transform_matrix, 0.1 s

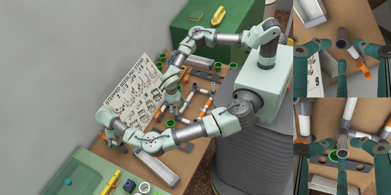R 435 119 105, 1 1 -100, -97 26 0, 34, tips 0 -25 146, 22 13 147, -22 13 146. L 592 433 118, 0 0 -100, 9 100 0, 46, tips 0 31 147, 26 -15 147, -27 -15 147. Base. Camera -142 870 1329, 47 -46 -75, -83 -52 -20
right matrix: -0.262 -0.965 0.009 0.435 -0.965 0.262 0.014 0.119 -0.016 -0.005 -1.000 0.105; gripper: 0.034; thumb: 0.000 -0.025 0.146; index: 0.022 0.013 0.147; middle: -0.022 0.013 0.146
left matrix: -0.996 0.093 -0.004 0.592 0.093 0.996 -0.001 0.433 0.004 -0.001 -1.000 0.118; gripper: 0.046; thumb: 0.000 0.031 0.147; index: 0.026 -0.015 0.147; middle: -0.027 -0.015 0.147
base: 0.000 0.000 0.000

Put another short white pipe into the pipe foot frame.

right matrix: -0.261 -0.965 0.009 0.435 -0.965 0.262 0.014 0.117 -0.016 -0.005 -1.000 0.121
left index: 0.027 -0.015 0.147
